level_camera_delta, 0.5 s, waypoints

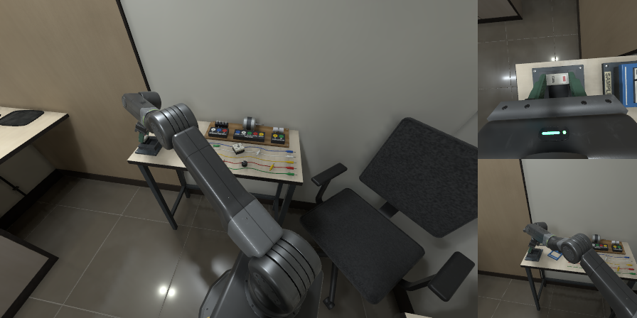R -468 591 740, -45 89 7, 15 0 99, 44. Camera 650, 0 71 70, 100 0 0

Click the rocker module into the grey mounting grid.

R499521499500500499491
